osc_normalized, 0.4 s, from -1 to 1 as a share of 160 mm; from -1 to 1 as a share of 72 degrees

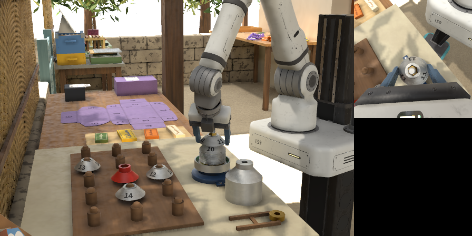R 390 -4 105, -37 -34 -86, -66 75 -1, 76. Camera 1128 961 511, -52 -81 -27, -84 54 -1

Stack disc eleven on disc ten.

[-0.001, 0.001, -0.082, 0.000, 0.001, -0.007, -0.62]
